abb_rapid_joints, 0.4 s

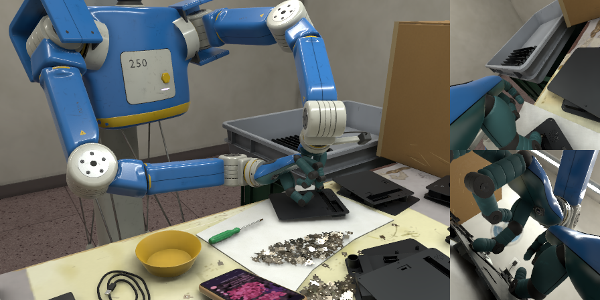R joints 38 17 -67 88 -61 -69 93, 632 50 801, 89 0 -45, 45 10 89, 10, tips 19 28 104, 18 62 108, 6 43 74. L joints 95 24 -117 61 -59 98 8, 559 144 774, 1 10 -99, 79 -61 -5, 35, tips 15 -10 115, 15 -84 116, 6 -34 76. Torso joints 502. Base. Camera 1022 -606 1155, -67 66 -33, 70 71 0
T_ROB_R: MoveAbsJ [37.8,16.9,-67.0,87.9,-61.4,-68.7,93.0], vmax, fine, tool0;
T_ROB_R: g_MoveTo 9.9;
T_ROB_R: Set_thumb [18.7,27.7,104.4];
T_ROB_R: Set_index [17.8,61.9,107.8];
T_ROB_R: Set_middle [6.4,43.4,74.1];
T_ROB_L: MoveAbsJ [95.1,23.9,-116.6,61.1,-59.0,97.8,8.0], vmax, fine, tool0;
T_ROB_L: g_MoveTo 34.6;
T_ROB_L: Set_thumb [15.1,-9.6,114.7];
T_ROB_L: Set_index [15.0,-84.0,115.7];
T_ROB_L: Set_middle [6.0,-34.4,75.8];
Set_torso [502.1];
Set_base [0.0,0.0,0.0];

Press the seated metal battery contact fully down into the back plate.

T_ROB_R: MoveAbsJ [37.8,16.7,-67.4,86.9,-62.2,-68.6,94.1], vmax, fine, tool0;
T_ROB_R: g_MoveTo 16.4;
T_ROB_R: Set_thumb [18.8,20.7,105.5];
T_ROB_R: Set_index [17.6,61.5,107.7];
T_ROB_R: Set_middle [6.4,43.4,73.6];
T_ROB_L: MoveAbsJ [94.9,23.7,-116.6,60.6,-59.0,98.0,7.7], vmax, fine, tool0;
T_ROB_L: Set_thumb [15.0,-9.2,114.3];
T_ROB_L: Set_index [14.8,-84.1,115.4];
T_ROB_L: Set_middle [5.9,-35.1,74.9];
Set_base [0.0,0.1,0.0];
